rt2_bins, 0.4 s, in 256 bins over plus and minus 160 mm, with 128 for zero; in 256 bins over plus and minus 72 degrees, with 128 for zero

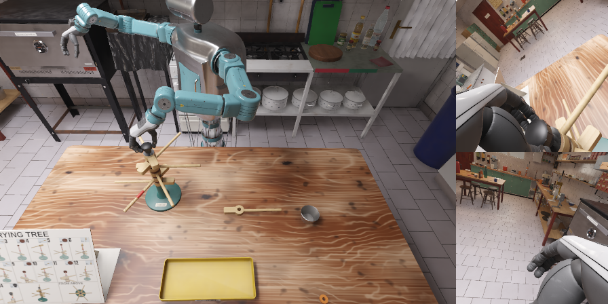R 556 -407 443, 39 20 -90, 45 -89 0, 56, tips 15 11 124, 21 82 125, 4 83 125. L 528 335 342, -1 0 -100, -94 34 0, 33, tips 15 -22 125, 22 -71 126, 4 -69 125. Base. Camera 691 1017 979, -44 -53 -73, -78 63 0

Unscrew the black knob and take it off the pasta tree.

0 128 128 128 128 128 128 106 128 128 128 128 128 128 128 128 128 128 128 129 128 128 200 209 128 125 126 128 129 127 129 129 127 128 128 128
